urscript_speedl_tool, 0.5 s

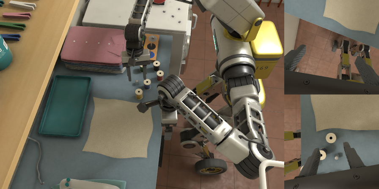R -40 969 684, 4 95 -30, -99 0 -11, 52. L 67 869 428, 0 100 0, 0 0 100, 110. Base. Camera 1089, -2 85 52, 100 2 0

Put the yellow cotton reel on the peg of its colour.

speedl(in_tool([0.017, -0.009, 0.021, -0.09, 0.05, 0.26]), a=5) # right
rq_move(135) # right
speedl(in_tool([0.000, 0.000, 0.000, 0.00, 0.00, 0.00]), a=5) # left
rq_move(0) # left
set_base([0.000, 0.000, 0.000])
